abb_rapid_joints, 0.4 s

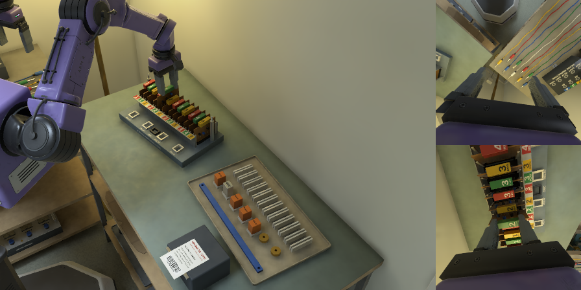R joints 133 -8 -6 81 28 -61 -57, 583 -233 140, 0 -1 -100, -93 37 0, 43. L joints 138 53 56 114 85 103 -161, 443 217 266, 0 0 -100, 0 100 0, 94. Torso joints 740. Base. Camera -435 -858 1018, 66 29 -69, 40 -91 0
T_ROB_R: MoveAbsJ [132.8,-7.7,-5.8,81.1,27.9,-61.5,-56.8], vmax, fine, tool0;
T_ROB_R: g_MoveTo 42.7;
T_ROB_L: MoveAbsJ [137.5,52.7,56.0,113.7,84.8,103.2,-160.7], vmax, fine, tool0;
T_ROB_L: g_MoveTo 94.0;
Set_torso [739.6];
Set_base [0.0,0.0,0.0];

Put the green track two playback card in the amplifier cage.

T_ROB_R: MoveAbsJ [129.2,-7.6,-5.7,80.9,26.9,-57.3,-58.1], vmax, fine, tool0;
T_ROB_R: g_MoveTo 29.7;
T_ROB_L: MoveAbsJ [137.6,52.8,56.0,113.7,84.8,103.2,-160.7], vmax, fine, tool0;
Set_base [0.2,0.0,0.0];
